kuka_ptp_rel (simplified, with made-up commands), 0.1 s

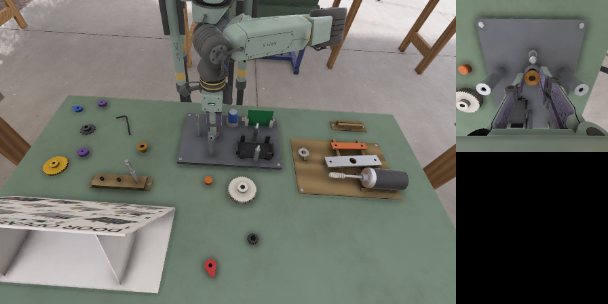R joints -64 103 72 134 68 93 28, 547 -35 904, 0 0 -100, -98 18 0, 28. Torso joints 606. Base. Camera 1026 -79 1411, -59 12 -80, 14 99 4

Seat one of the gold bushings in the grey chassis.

PTP_REL {A1 0.05, A2 -0.10, A3 0.31, A4 0.11, A5 0.28, A6 -0.17, A7 -0.06}
GRIP(18.3)
